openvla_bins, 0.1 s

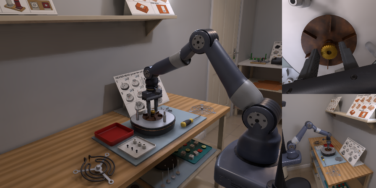R 66 93 1158, 4 94 33, -82 22 -53, 39. Base. Camera 571, -5 -95 -31

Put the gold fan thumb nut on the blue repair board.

128 128 128 128 136 131 91 128 128 128
